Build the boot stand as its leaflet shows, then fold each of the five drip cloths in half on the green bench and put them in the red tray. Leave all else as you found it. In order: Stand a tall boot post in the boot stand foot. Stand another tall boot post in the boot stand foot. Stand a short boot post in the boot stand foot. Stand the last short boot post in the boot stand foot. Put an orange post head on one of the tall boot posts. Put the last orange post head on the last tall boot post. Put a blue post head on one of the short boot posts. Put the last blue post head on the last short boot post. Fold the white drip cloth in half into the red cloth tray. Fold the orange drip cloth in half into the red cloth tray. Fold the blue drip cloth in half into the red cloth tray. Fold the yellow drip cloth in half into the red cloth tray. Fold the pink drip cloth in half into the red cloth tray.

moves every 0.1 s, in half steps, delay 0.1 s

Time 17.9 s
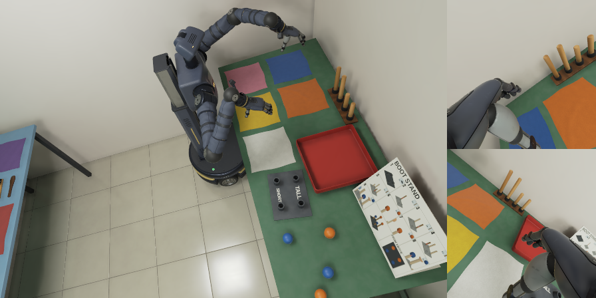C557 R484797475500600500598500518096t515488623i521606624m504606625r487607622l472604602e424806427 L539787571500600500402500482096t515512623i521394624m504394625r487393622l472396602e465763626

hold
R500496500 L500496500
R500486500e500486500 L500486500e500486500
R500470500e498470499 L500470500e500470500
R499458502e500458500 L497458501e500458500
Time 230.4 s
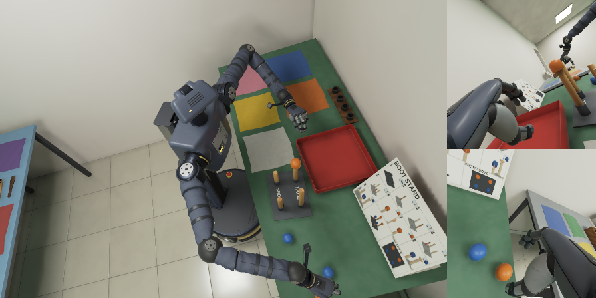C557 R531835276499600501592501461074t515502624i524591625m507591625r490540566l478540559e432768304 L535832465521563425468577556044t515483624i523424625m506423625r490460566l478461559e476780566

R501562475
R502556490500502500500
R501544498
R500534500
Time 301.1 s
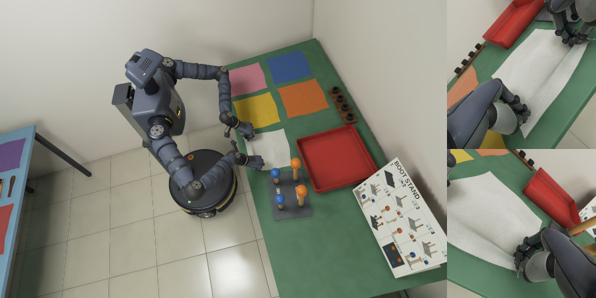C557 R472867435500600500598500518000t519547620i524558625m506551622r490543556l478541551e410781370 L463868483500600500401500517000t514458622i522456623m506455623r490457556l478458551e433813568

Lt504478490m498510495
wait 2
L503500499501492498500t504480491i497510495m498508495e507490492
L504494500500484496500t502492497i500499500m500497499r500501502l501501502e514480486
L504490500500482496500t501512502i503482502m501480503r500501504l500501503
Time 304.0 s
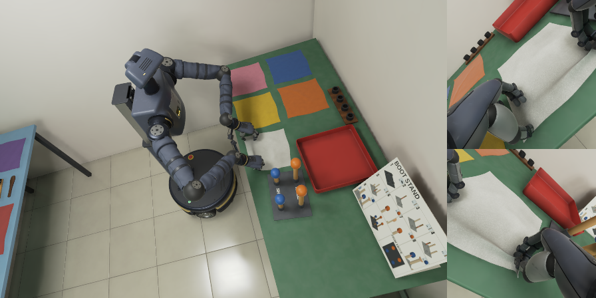C557 R472867435500600500598500518000t519547620i524558625m506551622r490543556l478541551e410781370 L464867483498600500400498499042t515482624i524425625m506425625r490460566l478461560e437808563

Lt500496500i500503501m500503501
Lt500495500m500504501
Li500505500m500504500
L499510502t500496500i500506500m500505500
L497510501t500496500i500506500m500505500
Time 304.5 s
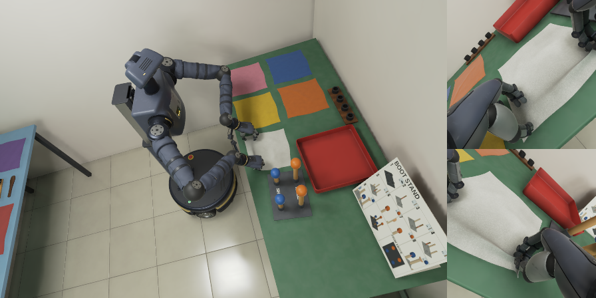C557 R472867435500600500598500518000t519547620i524558625m506551622r490543556l478541551e410781370 L464867483499600500400499499036t515478624i524427626m506426625r490460566l478461560e437808563

Lt500496500i500506500m500505500
L496508500t499496500i500502500m500506500
Lt499496500m500506500
L496510500t500496500i500502499m500505500
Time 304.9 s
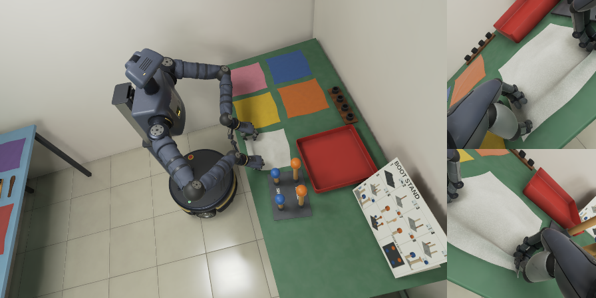C557 R472867435500600500598500518000t519547620i524558625m506551622r490543556l478541551e410781370 L464867483499600500400499499029t515474624i524428626m506432625r490460566l478461560e437808563

Lt500496500m500506500
Lt500496500m500506500
Lt500495500i500502500m500501500
Lt500495500
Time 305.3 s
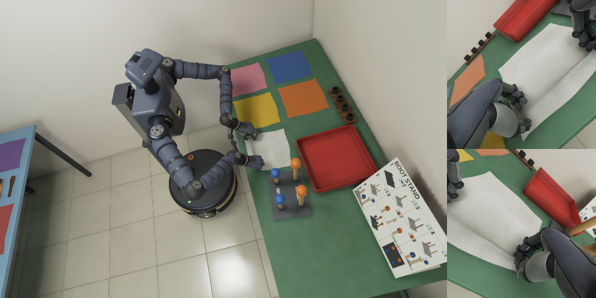C557 R472867435500600500598500518000t519547620i524558625m506551622r490543556l478541551e410781370 L464867483499600500400499499023t515470625i524429625m507436626r490460566l478461560e437808563

Lt500495500
Lt500495500
Lt500494500
L498508499t500493499
Lt500492499
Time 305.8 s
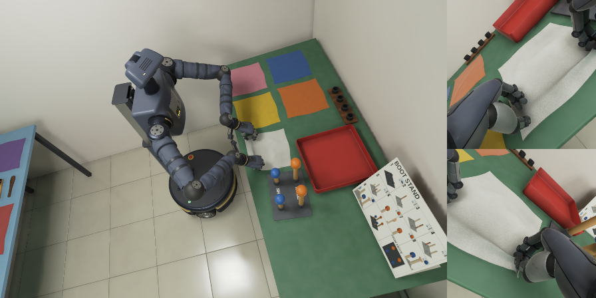C557 R472867435500600500598500518000t519547620i524558625m506551622r490543556l478541551e410781370 L464867483499600500400499499019t515466626i524429626m507435626r490460566l478461560e437808563

Lt501490497i499506499m500505498
Lt502481492i499512497m499511496r500500498l500500498
Lt503472487i498517496m499515494r500500497l501500497
Lt503475488i498517496m499512495
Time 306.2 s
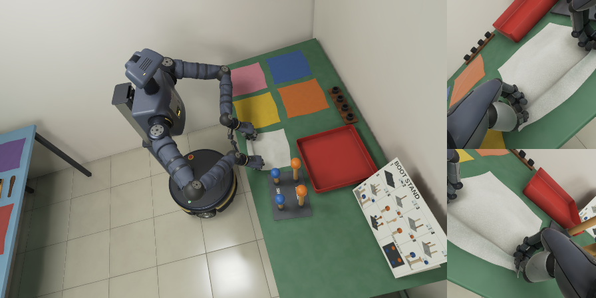C557 R472867435500600500598500518000t519547620i524558625m506551622r490543556l478541551e410781370 L464867483498600500400498499001t516453622i524434625m506441624r490460565l478461559e437808563

Lt502480489r500500497l501499497
Lr500500497
L499508502t503480489m500512495l500500498
Lr500500497l500500498
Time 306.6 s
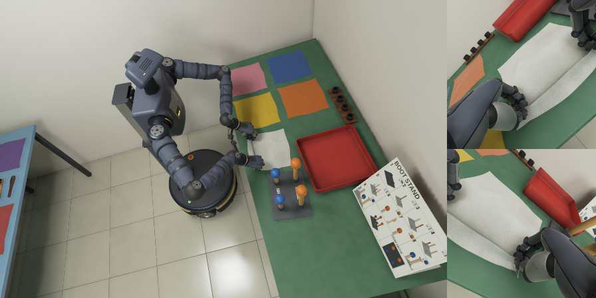C557 R472867435500600500598500518000t519547620i524558625m506551622r490543556l478541551e410781370 L464867482498600500400498499000t516451621i523435625m506441624r490460561l479460555e437808563

Li499512496l500500498
Lr500499497l500499498
Ll500499498
R498506499 Lr500499498
R500502500 L500500500
R503496499 L502492501r499499499l500499499
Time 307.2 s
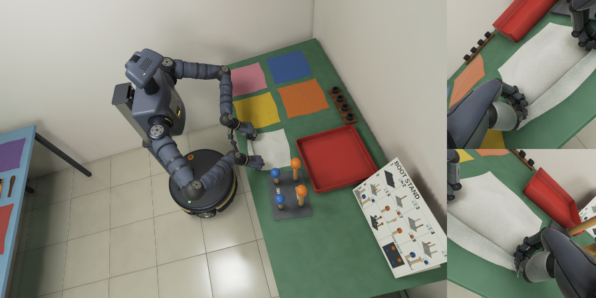C557 R472867435500600500598500518000t519547620i524558625m506551622r490543556l478541551e410781370 L464867483498600500400498499000t517452621i524436625m507441624r490459557l478459552e437808563

R504484500499500502500i496484494 L508480501500500504500
R506474500499500504500m500493497 L512470502i498512496r499499499
R512466502499500504500 L518462503500500504500r500499499
R516466502500500504500t500517492 L523458502500500504500
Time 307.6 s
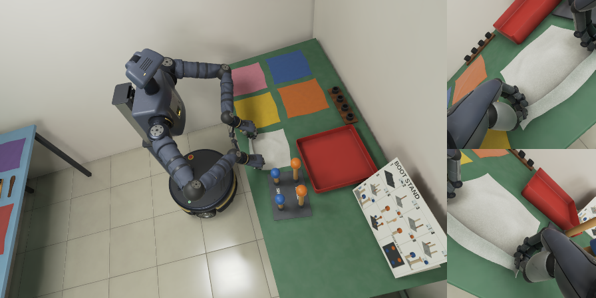C557 R473863435498600499598502518000t519547620i523558626m506550622r490543556l478541551e410780369 L466863483496600500400496499000t517452621i524436625m507441624r490458556l478458551e438806564

R519466501500502506500t500518491m499493496 L529456502500502506500
R521466501500502506500i497484493 L531460503500502506500
R525468503497502507500m499492496 L533464504500500506500
R529472502497502507500 L537468503500500506500
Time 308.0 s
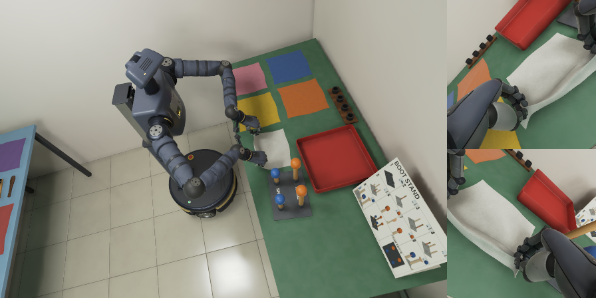C557 R477856435494600499598506517000t518547621i523558626m506550622r490543556l478541551e412776370 L472854484492600500400492500000t517452621i524436625m507441624r490457556l478458551e440800564

R535476505499502508500e526480516 L542474503500502506500
R537484503499504508500i498483493e532482523 L545482504500502506500
R539494504498504510500 L547494505500502506500
R539506504498502510500 L549504506500502506500
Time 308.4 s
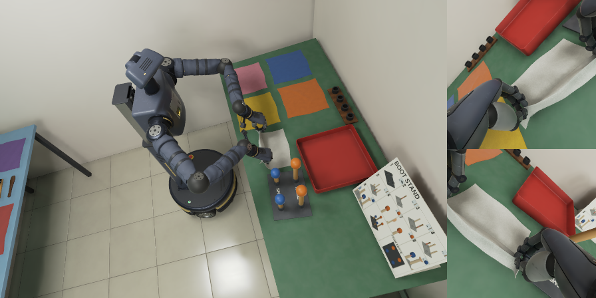C557 R484851436488599498598512515000t519547621i523558626m506550622r490543556l478541551e417772374 L481849484486599500401486501000t517452621i524436625m507441624r490457556l478458551e442796564

R537514503499502508500t500518491 L547516505500500506500
R535520503500502506500 L543524505500500506500
R533522502498502506500 L539530504500502506500
R531524503498502506500 L539532504500502506500
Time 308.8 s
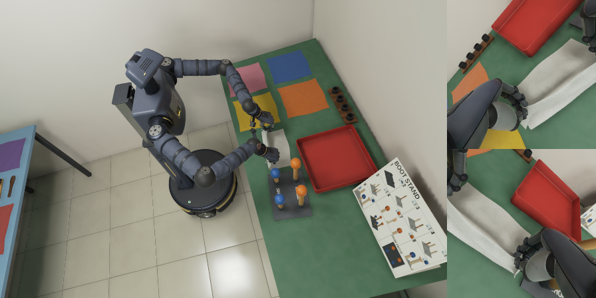C557 R491854437482598498597518513000t519547621i524558626m506549622r490543556l478541551e424772380 L489852485482598500402482502000t517452621i524436625m507441624r490457556l478458551e442795561

R529526502500502506500 L537534505500500506500
R529526502500502506500t500518491 L537532505500500504500
R527524502499502504500 L533530504500500504500
R523520502499502504500 L529526502500500504500
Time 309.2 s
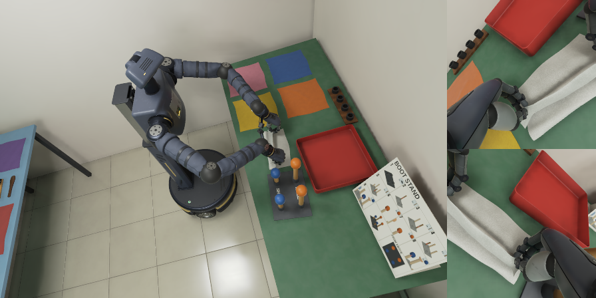C557 R498860437476597497596524512000t519547621i524558626m506549622r490543556l478541551e429775386 L498859486476597501403476502000t517452621i524436625m507441624r490457556l478458551e442797556

R516514502 L521518501
R512510502499500502500 L515512501500500500500
R506506500 L508506501
hold
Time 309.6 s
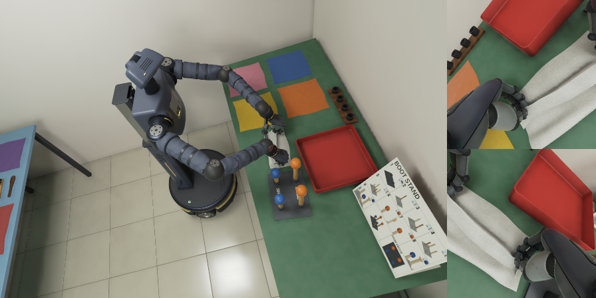C557 R501863437474597497596526511000t519547621i524558626m506549622r490543556l478541551e432778390 L502863487474597501403474502000t517452621i524436625m507441624r490457556l478458551e442798551

hold
hold
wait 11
L500500500499502502500
hold
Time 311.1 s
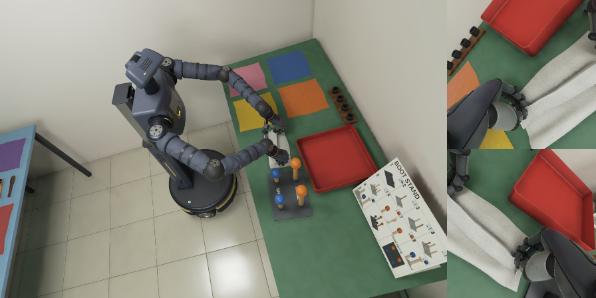C557 R502863437474597497596526511000t519547621i524558626m506549622r490543556l478541551e433778390 L503863487475597501403475502000t517452621i524436625m507441624r490457556l478458551e442798551

L500500500500500500500
hold
hold
hold
